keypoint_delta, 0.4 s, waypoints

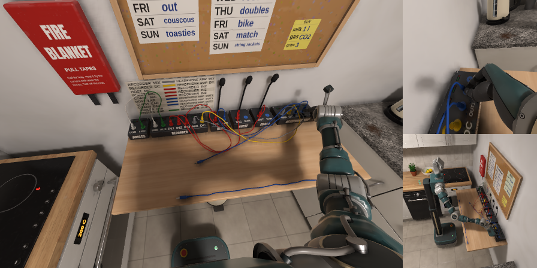R 559 541 587, -20 65 73, 98 16 12, 0, tips 16 43 124, 17 52 125, 6 45 65, -10 42 58, -22 41 52. Base. Head -7 52. Camera 1527, 0 78 62, 100 0 0

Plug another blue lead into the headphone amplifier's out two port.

R501502500490498499508501502t499487501i499512500m500500507r500499506l500499504 B500500501
